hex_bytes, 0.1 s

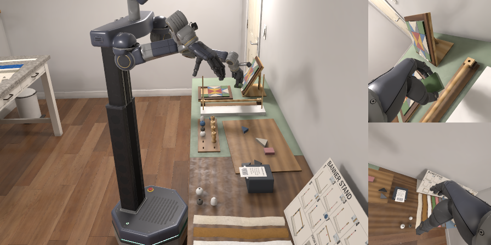R 77 471 1324, 3 100 -1, 91 -3 -41, 96, tips 15 -12 123, 21 106 124, 4 106 125, -13 107 122, -28 104 102. L 329 857 2201, 0 100 0, -41 0 -91, 45, tips 15 -16 124, 24 -76 125, 6 -76 126, -10 -42 56, -22 -42 51. Base. Camera 1009, -2 46 89, 100 4 0

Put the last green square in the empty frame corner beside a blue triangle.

800800800800800800000800800800800800800800800800800800800800800800800800800800800800B068008008008008008008008008008008008008008008008018058B1
